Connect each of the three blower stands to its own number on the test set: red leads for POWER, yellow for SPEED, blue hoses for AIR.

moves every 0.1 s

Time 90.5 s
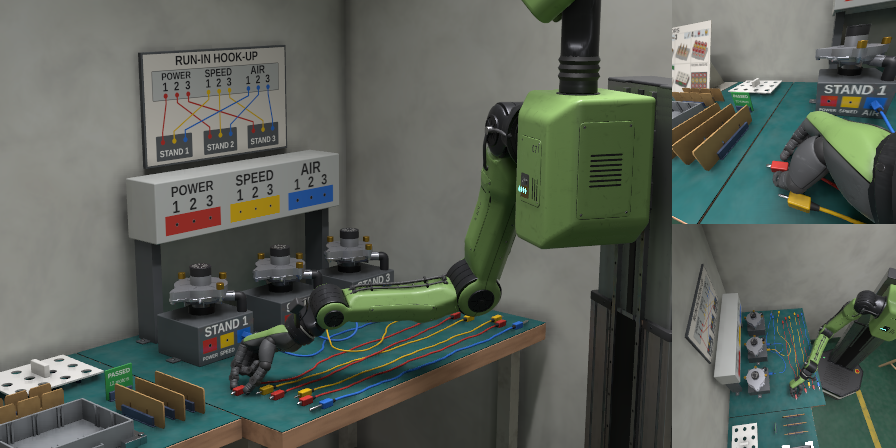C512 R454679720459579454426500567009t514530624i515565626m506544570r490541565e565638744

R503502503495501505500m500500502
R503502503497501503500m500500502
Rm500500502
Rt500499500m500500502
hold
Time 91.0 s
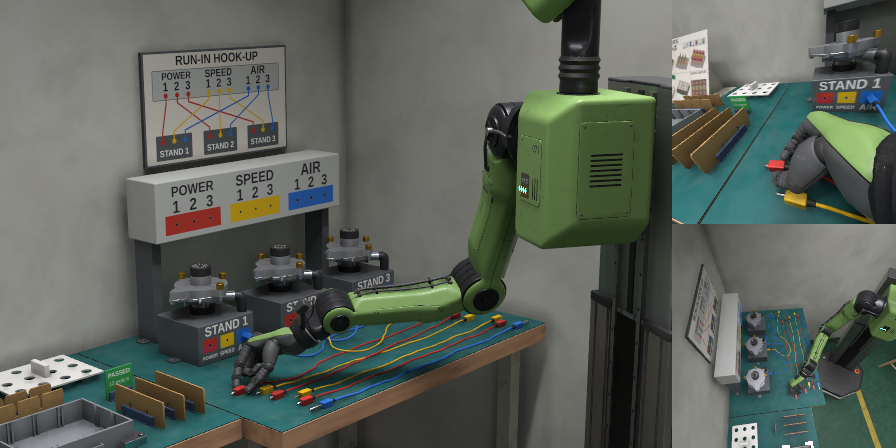C512 R455679721455574451427500568010t515529624i515564625m507543574r490540566e567638746

hold
hold
hold
R499500500t499499501
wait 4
Rt500506500i501496501
hold
Rt500507499i501495500
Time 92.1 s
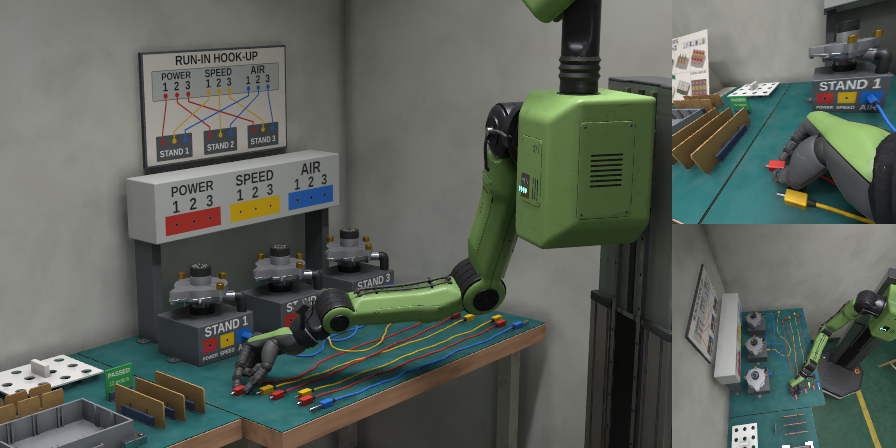C512 R455679721455574451427500568004t516534625i516561626m507543574r490540566e567638746

R499501500t499507499i500493499
Rt499503499i500496499
Rt500511496i502488496m500500499r500500499
Rt501521491i504479491m500500497r500500497
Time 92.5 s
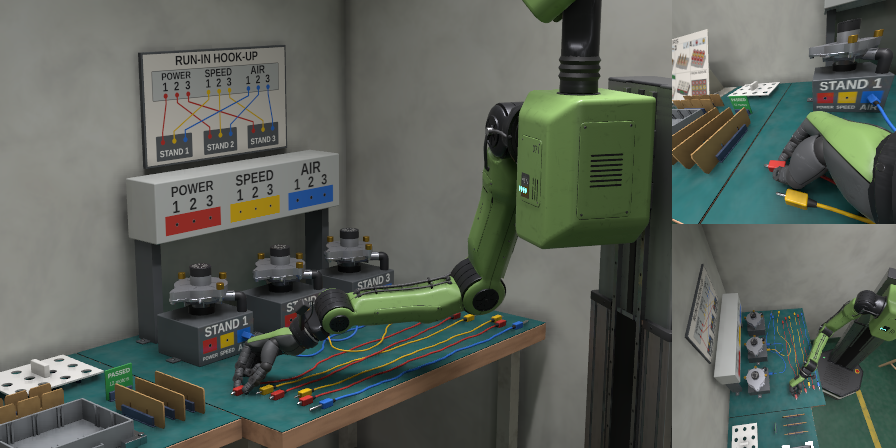C512 R455679721455574451427500568001t516535624i516558626m507544573r490540566e567638746

Rt502529487i505473487
Rt501521492i503480492m500500497r500500497
Rt500512496i501488495m500500497r500500497
R501497501500500501500m500500497
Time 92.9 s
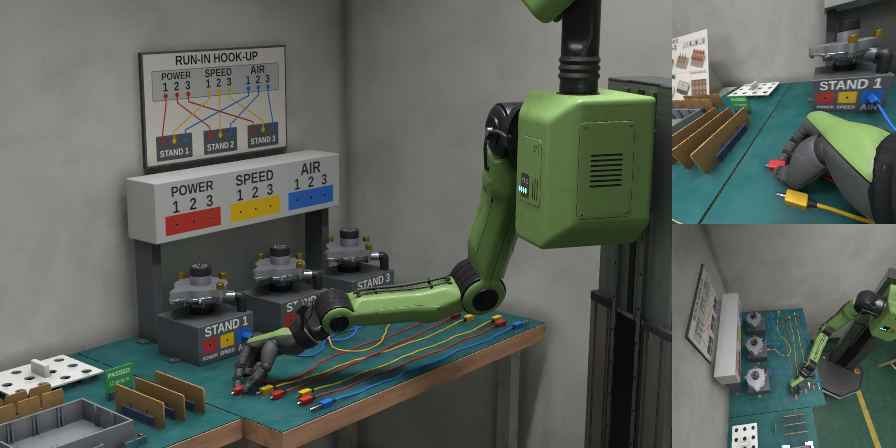C512 R455679721455574451427500568000t516536624i516559625m507544569r490541561e567638746

R502491502m500500497r500500497
R506483504i502487496m500500497
R512478509501501501500t501512496m500500497r500501497
R521475515501503499500
